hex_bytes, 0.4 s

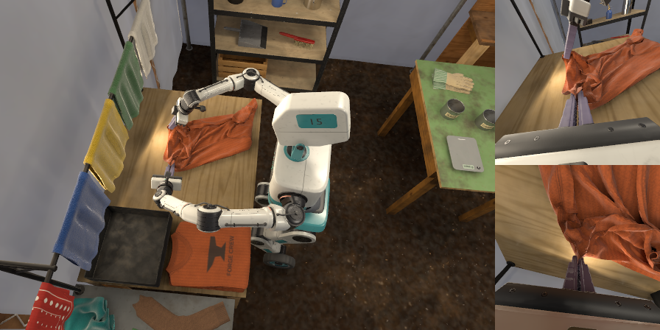R -304 1413 931, -47 88 1, 5 4 -100, 3. L -285 1430 718, -2 50 87, 100 9 -3, 5. Base. Camera 2304, 5 89 45, 100 -6 0

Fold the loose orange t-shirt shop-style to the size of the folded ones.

8316576B385586E8A6FAC800800800800800800F2B800800800
